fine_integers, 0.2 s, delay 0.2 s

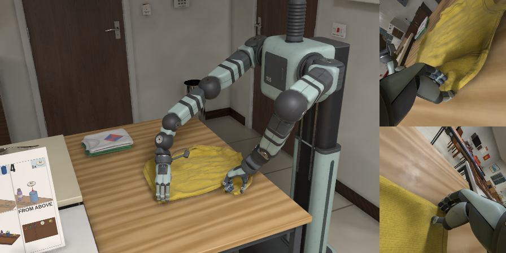R 603 48 16, 1 1 -100, 44 90 1, 26, tips 13 21 104, 17 59 105, 3 59 105, -10 59 102. L 349 114 13, 1 1 -100, -58 81 0, 27, tips 13 -19 104, 18 -59 105, 3 -59 105, -11 -60 102. Base. Camera 978 1209 832, -34 -85 -41, -92 39 -3
60346,4824,1636,7103,30543,178,2587,1258,2053,10415,1724,5906,10524,332,5895,10524,-1039,5926,10239,34916,11369,1337,-9599,29783,140,2732,1295,-1910,10432,1762,-5878,10519,327,-5925,10484,-1059,-5975,10249,0,0,0

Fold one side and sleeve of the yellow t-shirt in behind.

60291,4863,1031,7086,30540,184,2601,1240,2030,10417,1721,5912,10522,334,5960,10521,-1034,5866,10233,34860,11456,979,-9585,29793,177,2797,1305,-1877,10437,1769,-5935,10537,328,-5999,10569,-1062,-5968,10251,-15,23,1
